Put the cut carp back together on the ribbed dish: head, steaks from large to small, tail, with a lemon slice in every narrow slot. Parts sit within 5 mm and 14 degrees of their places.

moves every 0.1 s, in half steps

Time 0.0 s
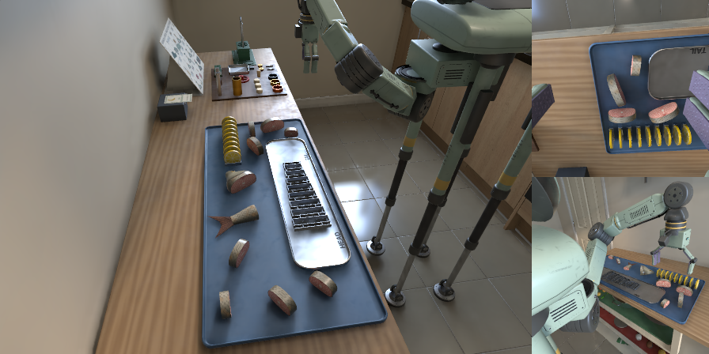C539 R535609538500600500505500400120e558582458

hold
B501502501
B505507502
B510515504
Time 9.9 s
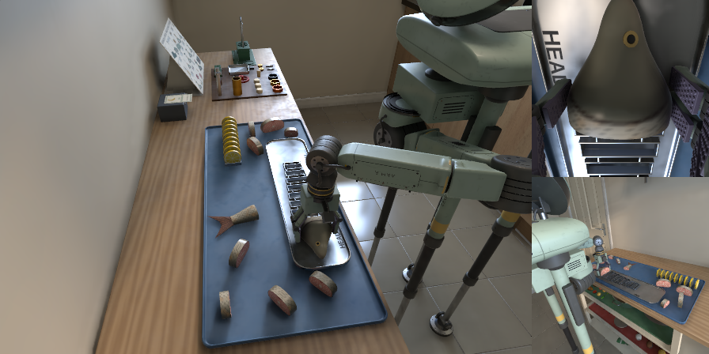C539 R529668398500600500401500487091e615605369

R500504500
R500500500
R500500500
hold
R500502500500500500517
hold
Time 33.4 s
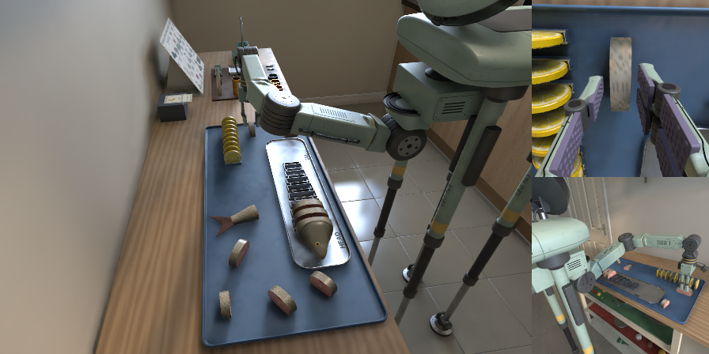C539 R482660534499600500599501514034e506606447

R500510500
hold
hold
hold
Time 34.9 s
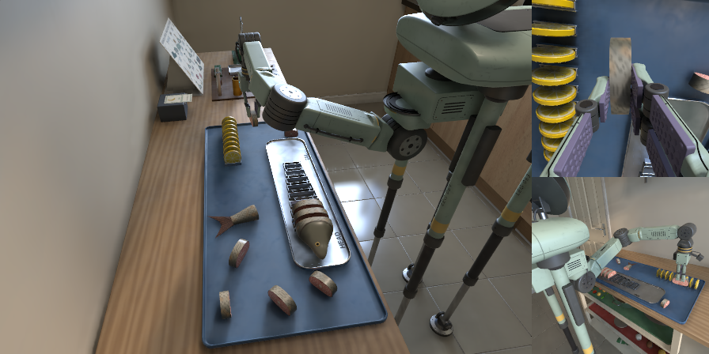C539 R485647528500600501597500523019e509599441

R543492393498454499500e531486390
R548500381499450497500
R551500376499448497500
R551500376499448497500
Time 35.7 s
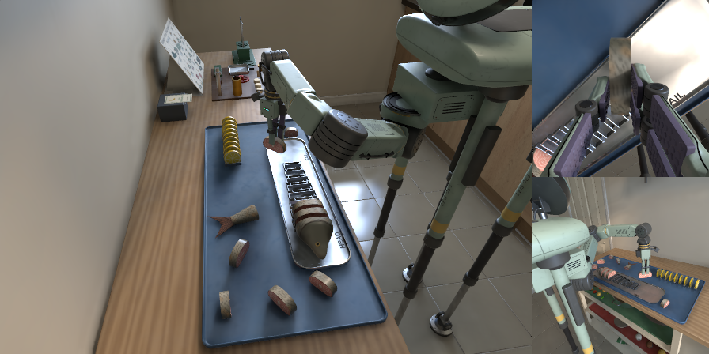C539 R505646477499600501556500583019e534594395

R551500376499448497500
R550500378499448497500
R549502380499448497500e624516426
R548502377498448499500e630522435
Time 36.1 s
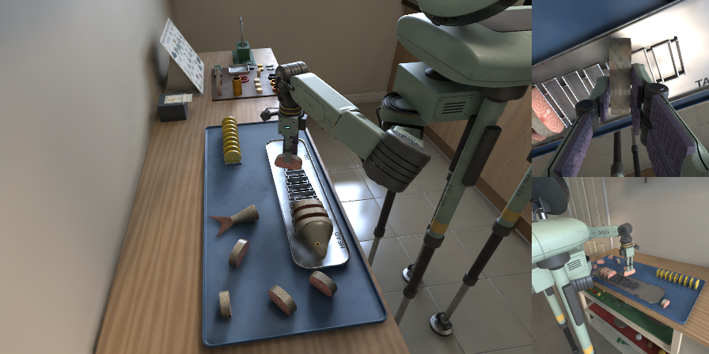C539 R516646452499600501522499597019e559596377

R549502380498450499500
R544502391499454497500
R538508404499458497500
R527530430498470499500
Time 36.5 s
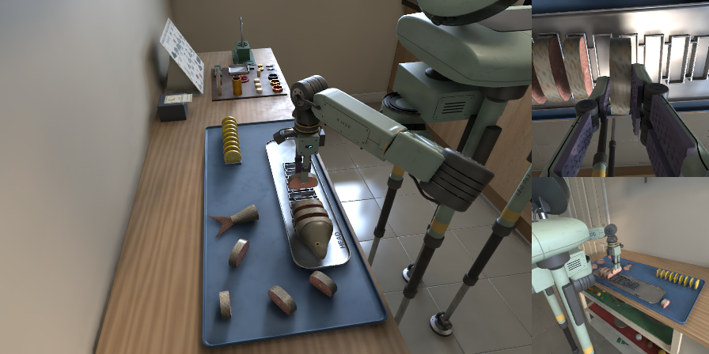C539 R524648431500600501491499600019e585601368

R517550461498484499500
R505552484
R500538496
R500520500
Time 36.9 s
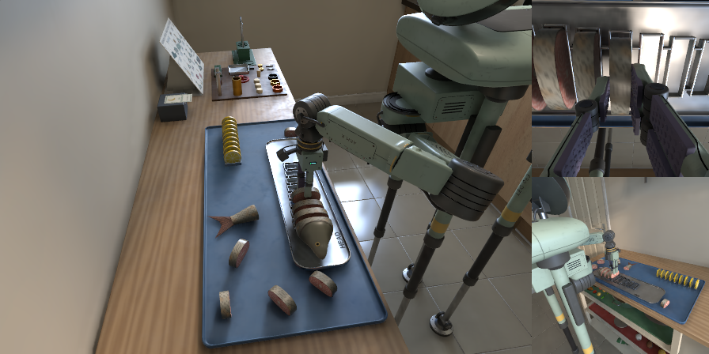C539 R525657428500600500487500599019e591605366

hold
R500500500
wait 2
R500502500
R500504500
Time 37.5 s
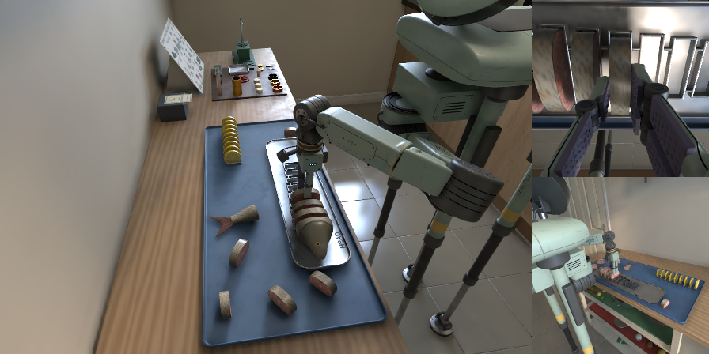C539 R525657428500600500487500599019e591606366

R500508500
R500510500
R500510500
R500510500
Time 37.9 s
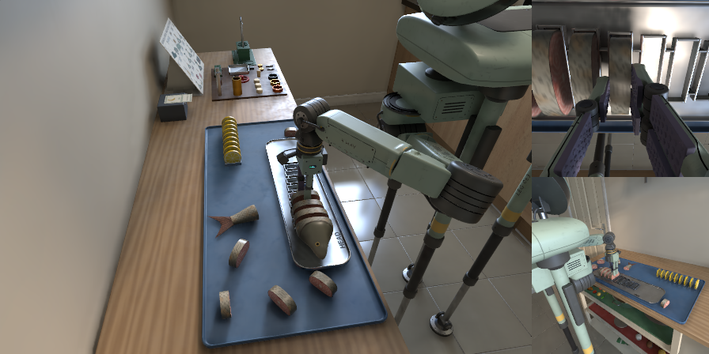C539 R525659428500600500487500599019e591607366

R500510500
R500510500
R500506500
hold
hold
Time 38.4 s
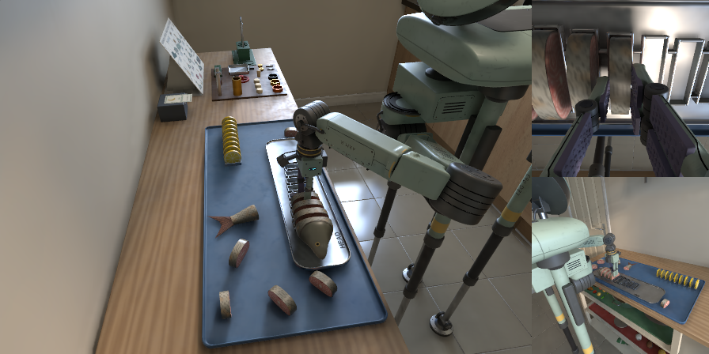C539 R525661428500600500487500599019e591607366

R500502500500500500510
R500502500500500500505
hold
hold
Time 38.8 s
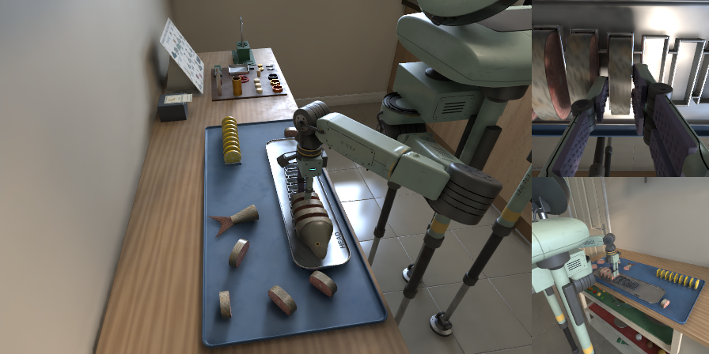C539 R525661428500600500487500599024e591607366

hold
hold
R500486500
R499470497
R492452490500496500500
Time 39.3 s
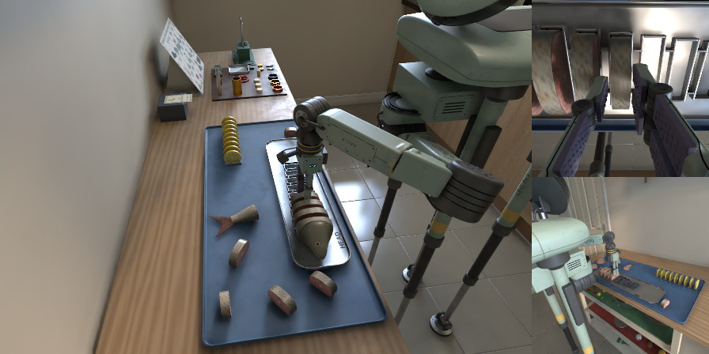C539 R525657428500600500487500599024e591606366

R480446478500490500500
R455458455500474500500
R433478433500458500510
R420494417500446500500
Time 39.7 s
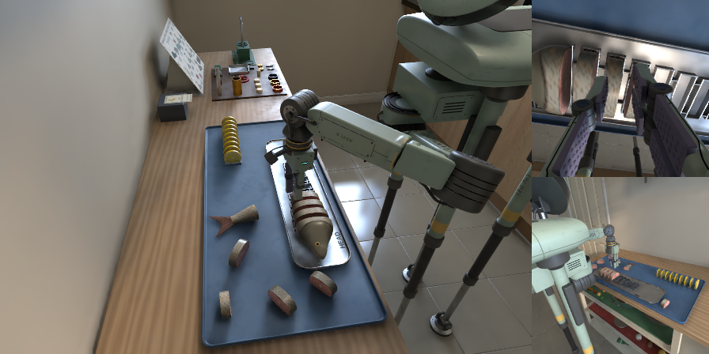C539 R515650417500600501466500594026e590602367

R414500411500444500500
R408502405500442500500
R406502404497442501500e454496507
R408502405497442501500
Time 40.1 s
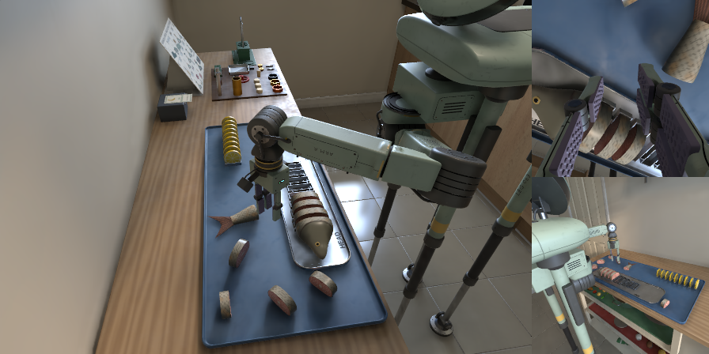C539 R497650398501600501431500573034e583600369

R410502406497444501500
R417502413499450502500
R428502427498456503500
R450502448496468502500
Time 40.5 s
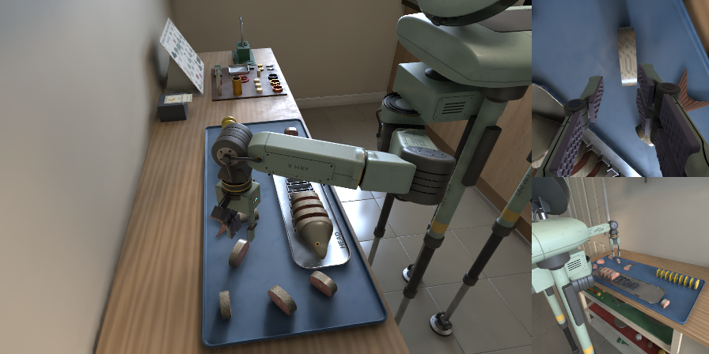C539 R481650382500600501411500545034e571600371

R468502468497480501500
R484502483497490501500
hold
hold
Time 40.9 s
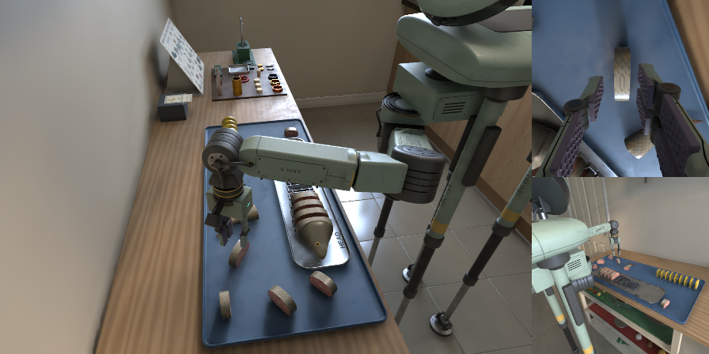C539 R478651379500600500408500540034e567600372

hold
hold
R501510506
R503522511
R506542518
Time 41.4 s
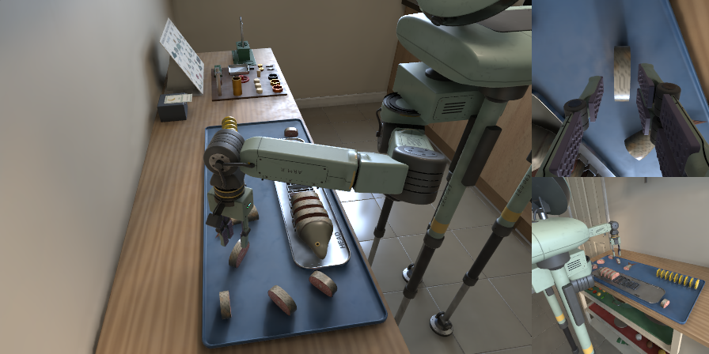C539 R478652380500600500408500540034e568600372

R505554519
R503550514
R501536506502500501481
R502520501
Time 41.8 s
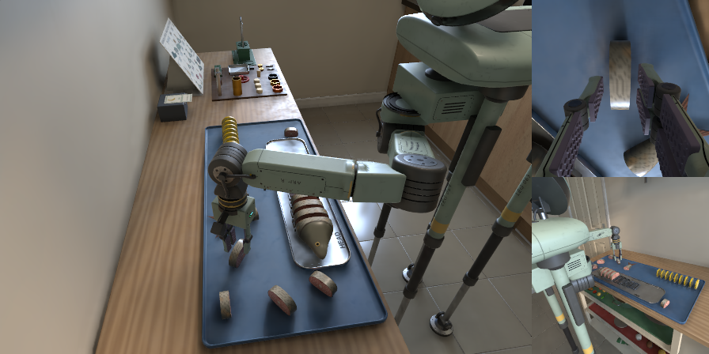C539 R479662383500600500408500540034e568604370

R500510500
R500504500
hold
hold
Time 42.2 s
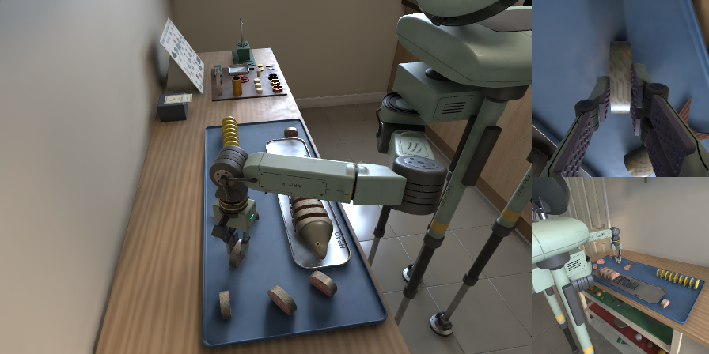C539 R479663383500600500408499540019e569605370

hold
R500500500500500500495
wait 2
R500488500
R500472500498500499500
R502446501
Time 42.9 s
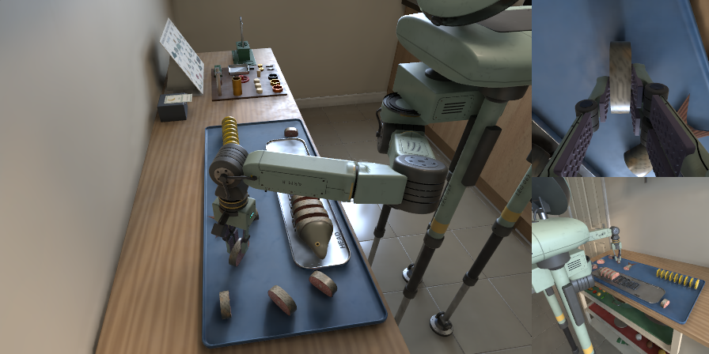C539 R479661382500600500408500540019e569604370

R506428509500502500500
R520432524500512500500
R536452544500524500500
R555476567501538498500
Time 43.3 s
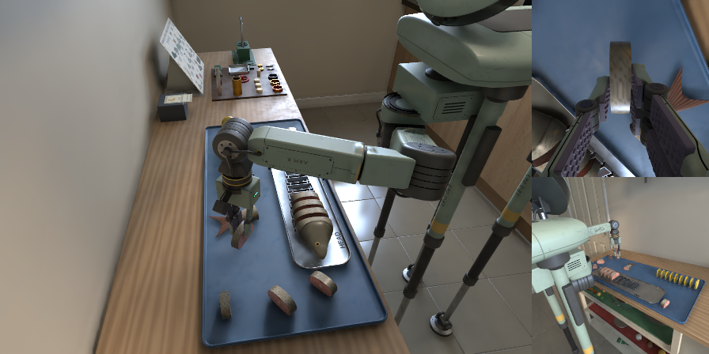C539 R483648387499600500412500547019e572598372

R569490585501546498500
R577498592501552498500e542506489
R580500594501552498500e537510490
R581502597501554498500
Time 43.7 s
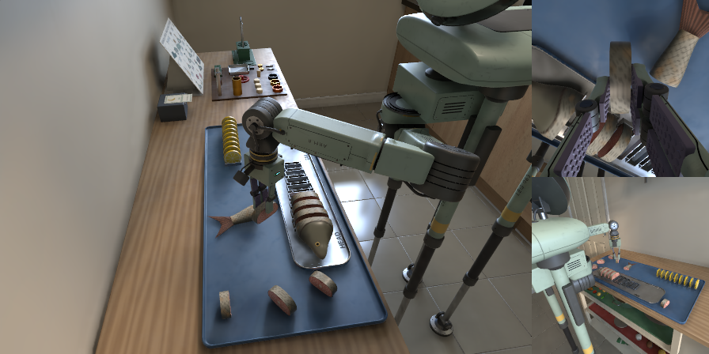C539 R498647405499600499433500574019e580597370

R583502598501554498500
R580500599502554497500
R581500597501552498500
R571504586501548498500
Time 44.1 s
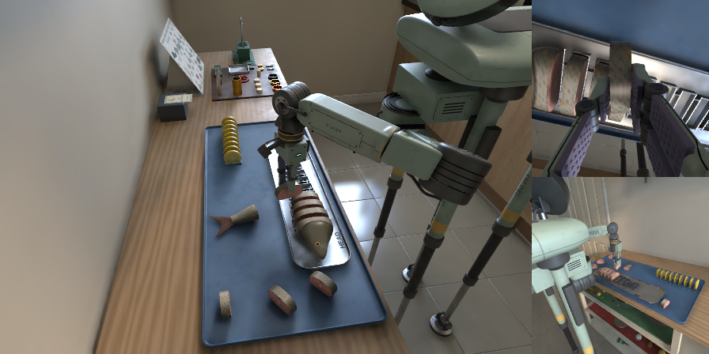C539 R514647425499600499465501594019e584598369

R562512574503544499500
R541532551504530498500
R525550532502514497500
R509550512501504498500
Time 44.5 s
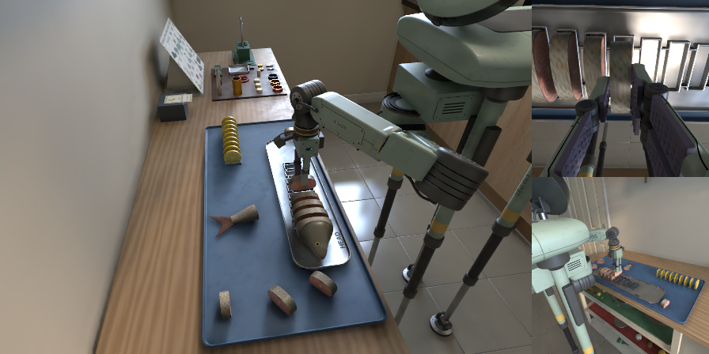C539 R524653436500600500486500599019e582601368

R504538505
R500518500
R500506500
hold
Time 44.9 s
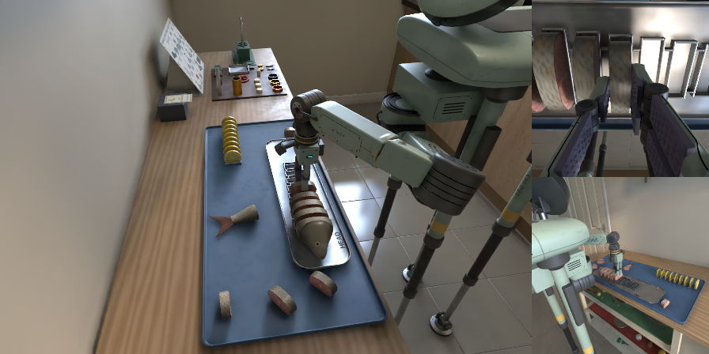C539 R524658437500600500487500599019e582603368

hold
R500500500
R500504500
R500506500
R500510500
R500510500
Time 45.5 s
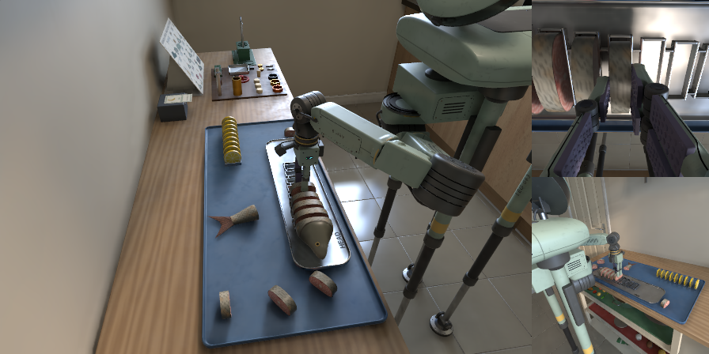C539 R524659437500600500487500599019e582603367

R500510500
R500510500
R500510500
R500508500
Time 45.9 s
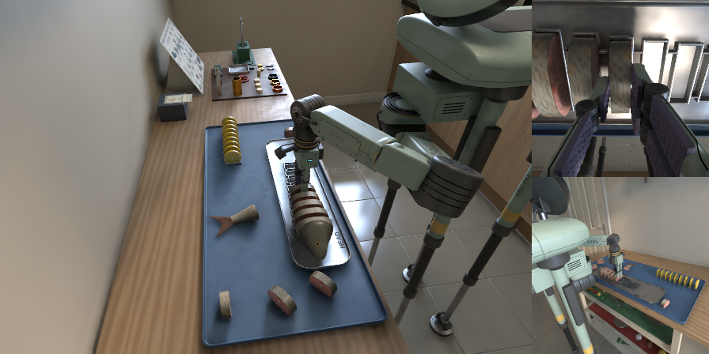C539 R524661437500600500487500599019e582604367

R500504500
hold
hold
R500500500500500500510
R500500500500500500505
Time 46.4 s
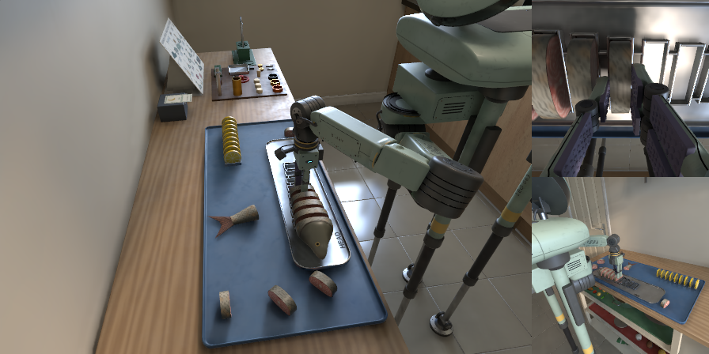C539 R524662437500600500487500599019e582604367

hold
hold
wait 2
R500488500
R500474500
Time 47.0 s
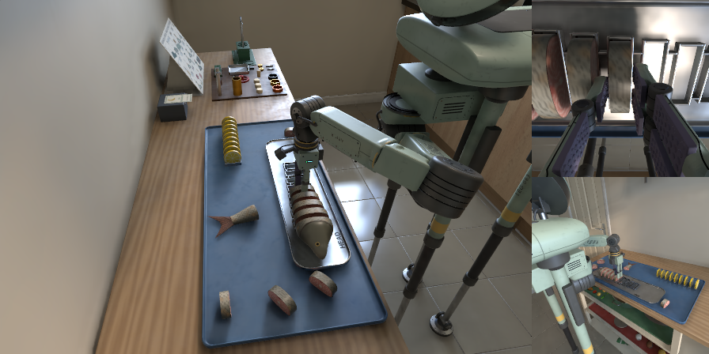C539 R524661437500600500487500599024e582604367

R498456492500502500500
R493446477500504500500
R487454449500516500500e524516491
R480472422500528500510
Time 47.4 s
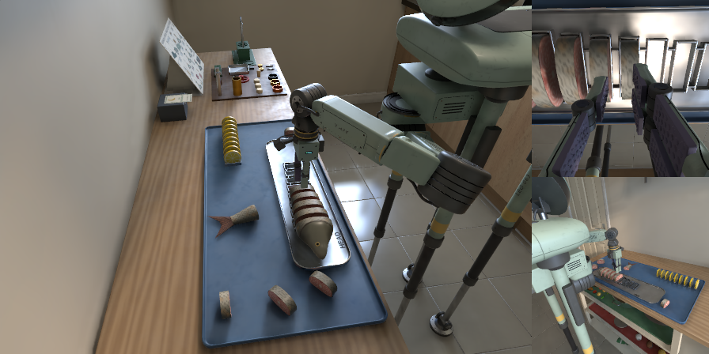C539 R523652432500600500492500600024e585603367

R473490399500534500500e544526490
R471498388498536499500e553504495
R470500381498540499500e550486503
R468502377498540499500e535498500
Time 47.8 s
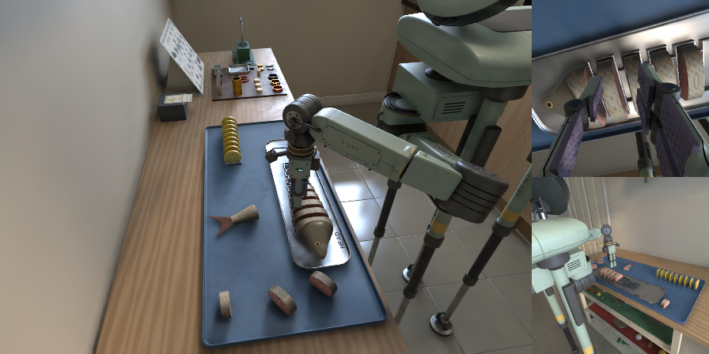C539 R517650410500600501517499599034e594606366

R470502378497540501500e523502500
R470502378497540501500e516498501
R470500381497540501500e504498500
R469500379499538502500
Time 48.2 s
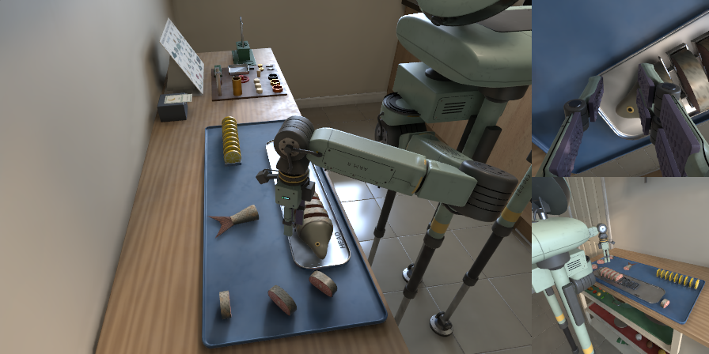C539 R511650386501600501544499590034e597606366

R467504378499540502500e488500500
R468504381497538501500e482488503
R471500391497536501500e476494501
R476500410497530501500e477504500
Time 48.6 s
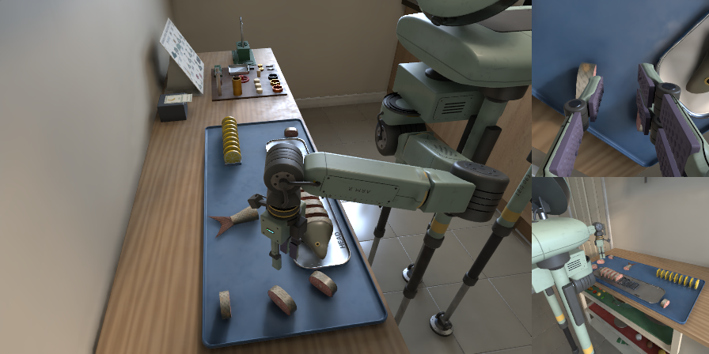C539 R506650365501600501563499577034e593606366

R484502434497522501500
R489502460497514501500
R494502482
R497502493497502501500
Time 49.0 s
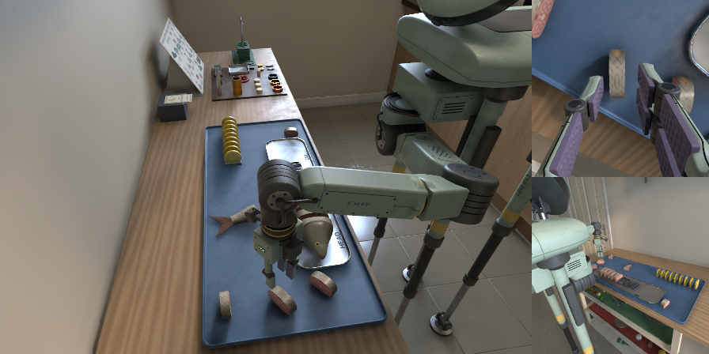C539 R503650353501600501574499568034e590607366

hold
hold
R503510495
R507524493
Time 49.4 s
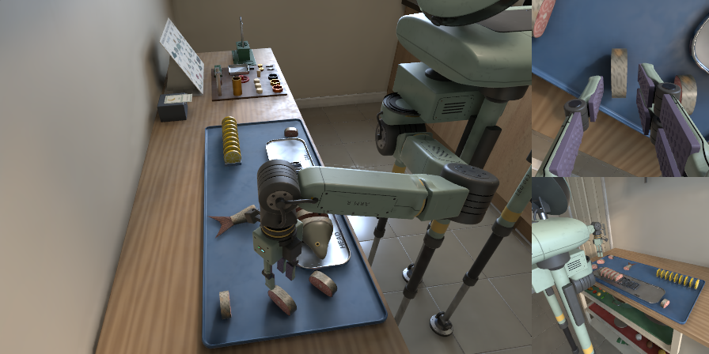C539 R503651352500600500574500567034e590607366

R510544487
R511556486
R506552490
R502538497500500500481
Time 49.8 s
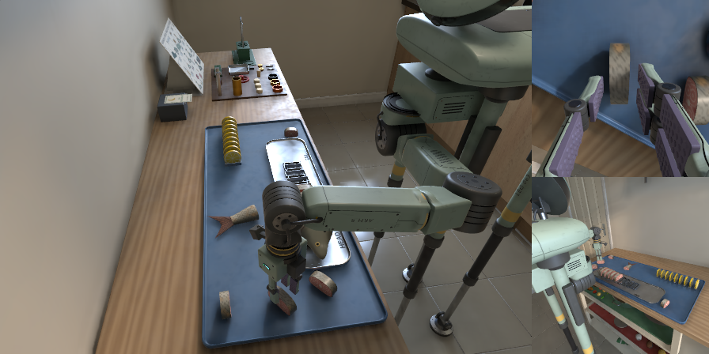C539 R505661350500600500574500568034e593612364

R500520500
R501510498
hold
R500502500
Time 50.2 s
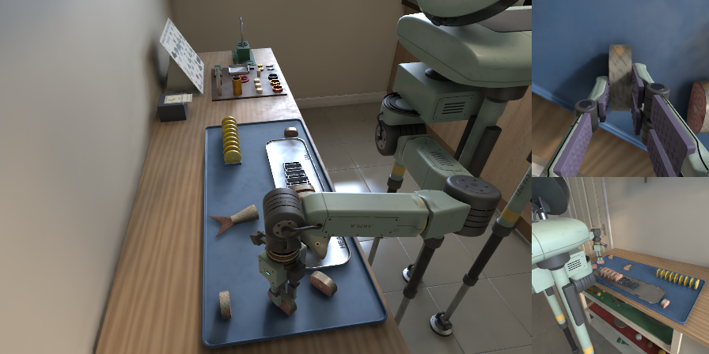C539 R505664350500600500574500568019e593614364

hold
hold
R500502500500500500495
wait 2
R500488500
R500472500
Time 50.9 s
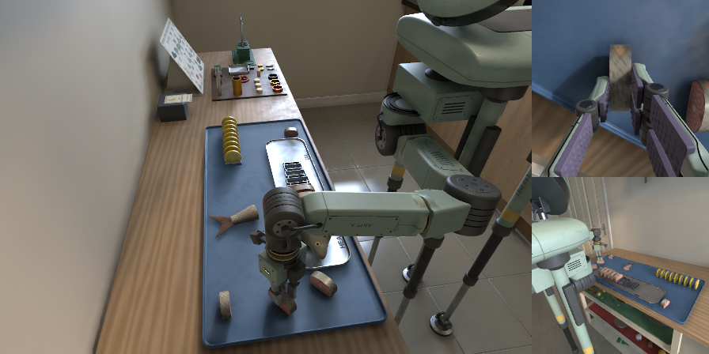C539 R504662350500600500574500568019e593613364

R501442503
R502424508
R505428529500492500500
R510450556500484500500
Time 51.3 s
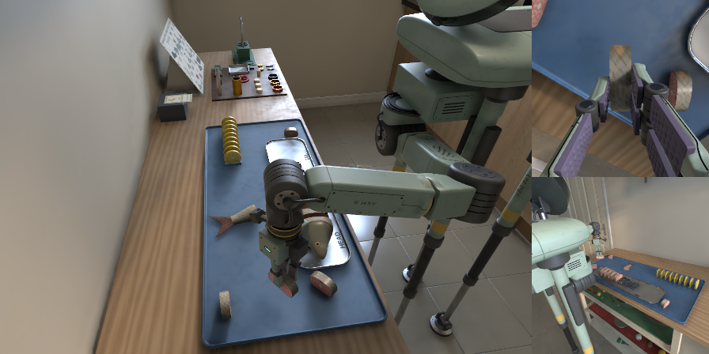C539 R505649354500600500571500570019e593607366

R516472588500474500500
R521488610502468501500
R523498622502466501500
R524502625503464499500
